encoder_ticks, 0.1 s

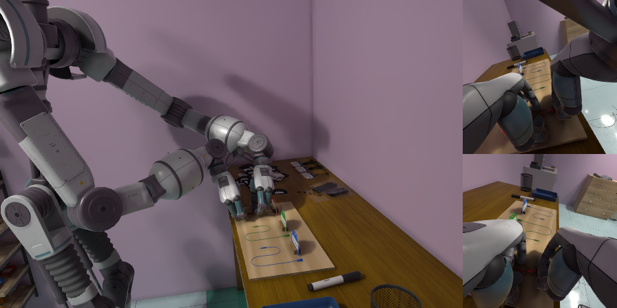R joints 27 0 -50 87 -23 -111 135, 563 56 6, 32 8 -94, 5 -100 -7, 0, tips 22 51 132, 28 64 135, 9 56 78. L joints 48 35 -62 77 97 -55 -50, 609 77 9, -22 -19 -96, -32 94 -11, 5, tips 24 -40 133, 27 -76 136, 9 -54 93. Torso joints 564. Base. Camera 621 -949 535, -8 96 -28, 100 6 -8
2351,2049,1475,3042,1791,783,3587,0,22,51,132,28,64,135,9,56,78,2590,2449,1347,2929,3150,1424,1479,5,24,-40,133,27,-76,136,9,-54,93,564,0,0,2048

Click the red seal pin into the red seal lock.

2352,2049,1475,3041,1791,785,3588,0,25,58,129,29,57,131,9,56,78,2588,2447,1347,2926,3151,1425,1476,3,25,-41,135,27,-75,136,9,-54,93,563,0,0,2048
